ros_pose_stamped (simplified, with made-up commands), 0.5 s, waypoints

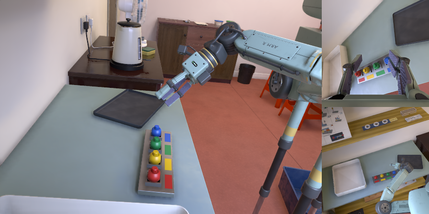R 631 178 156, 65 28 -71, -20 -83 -51, 70. Camera 579 837 440, 8 -90 -44, -98 -14 11
pose: {position: {x: 0.6306, y: 0.1780, z: 0.1561}, orientation: {x: -0.905, y: 0.186, z: -0.312, w: 0.220}}
gripper: {position: 0.0700}

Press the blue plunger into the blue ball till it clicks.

finished: true
